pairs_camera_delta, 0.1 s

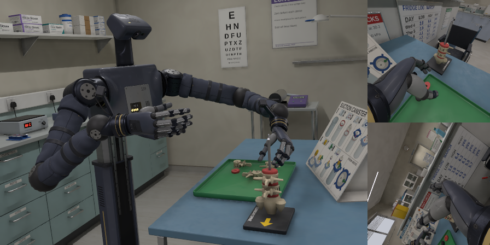R -19 -36 1018, 88 -30 36, 43 21 -88, 96, tips 15 -12 123, 21 106 124, 4 106 125, -13 107 122, -28 104 102. L 290 129 1286, -54 82 -17, -47 -12 87, 59, tips 15 -8 125, 23 -82 126, 6 -82 125, -10 -40 66, -22 -40 59. Camera 492, -7 -98 -17

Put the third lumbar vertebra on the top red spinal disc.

R: position x=+0 y=+0 z=+0 | L: position x=+6 y=+7 z=+50 rotation rx=+0.3 ry=+14.5 rz=+4.4 grip=-1 thumb thumb_x=+0 thumb_y=-3 thumb_z=+0 index index_x=+0 index_y=+0 index_z=+0 middle middle_x=+0 middle_y=-1 middle_z=+0 ring ring_x=+0 ring_y=+0 ring_z=+0 little little_x=+0 little_y=+0 little_z=+0
